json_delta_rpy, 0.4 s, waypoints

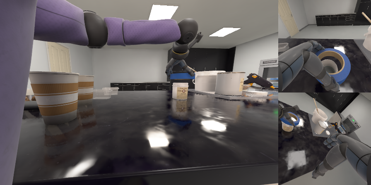R 572 -65 272, 0 0 -100, 100 0 0, 83, tips 17 -11 104, 26 92 107, 7 92 107. L 732 208 115, 55 -20 -81, -33 -94 0, 83, tips 18 21 99, 26 -95 105, 7 -95 105. Camera 247 60 97, 75 64 -14, 65 -76 0

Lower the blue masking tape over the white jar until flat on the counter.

{"right": {"position": {"x": -0.3, "y": 0.2, "z": 0.1}, "rotation": {"roll": 0.0, "pitch": -0.1, "yaw": 0.0}}, "left": {"position": {"x": -7.7, "y": 3.0, "z": -10.5}, "rotation": {"roll": 0.3, "pitch": -2.2, "yaw": 0.0}, "thumb": {"thumb_x": 0.0, "thumb_y": -17.0, "thumb_z": 5.0}, "index": {"index_x": 0.0, "index_y": 22.3, "index_z": 2.4}, "middle": {"middle_x": 0.0, "middle_y": 12.3, "middle_z": 2.4}}}
